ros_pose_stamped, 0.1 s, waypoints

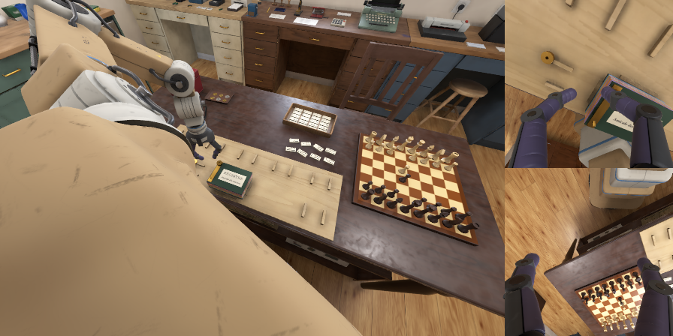R 325 -247 351, 0 0 -100, 0 100 0, 126, tips 0 -74 146, 0 74 147. L 179 495 93, 1 0 -100, 86 -51 1, 32, tips 0 25 146, 0 -24 147. Base. Head 52 56. Camera 61 58 637, 34 44 -83, 79 -62 0
right_pose: {position: {x: 0.3252, y: -0.2472, z: 0.3512}, orientation: {x: 0.000, y: -1.000, z: 0.000, w: 0.002}}
right_gripper: {position: 0.1261}
right_thumb: {thumb_x: 0.0000, thumb_y: -0.0744, thumb_z: 0.1461}
right_index: {index_x: 0.0000, index_y: 0.0737, index_z: 0.1467}
left_pose: {position: {x: 0.1794, y: 0.4950, z: 0.0935}, orientation: {x: 0.868, y: 0.496, z: 0.002, w: 0.003}}
left_gripper: {position: 0.0319}
left_thumb: {thumb_x: 0.0000, thumb_y: 0.0246, thumb_z: 0.1462}
left_index: {index_x: 0.0000, index_y: -0.0240, index_z: 0.1466}
base: {forward: 0.0000, left: 0.0000, turn_left: 0.000}
head: {pan: 0.908, tilt: 0.979}

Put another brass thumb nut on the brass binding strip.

right_pose: {position: {x: 0.3254, y: -0.2476, z: 0.3510}, orientation: {x: 0.000, y: -1.000, z: 0.000, w: 0.001}}
left_pose: {position: {x: 0.1598, y: 0.5181, z: 0.0938}, orientation: {x: 0.725, y: 0.688, z: 0.002, w: 0.003}}
left_gripper: {position: 0.0318}
left_thumb: {thumb_x: 0.0000, thumb_y: 0.0244, thumb_z: 0.1462}
left_index: {index_x: 0.0000, index_y: -0.0246, index_z: 0.1466}
base: {forward: 0.0003, left: -0.0004, turn_left: 0.000}
head: {pan: 0.906, tilt: 0.979}
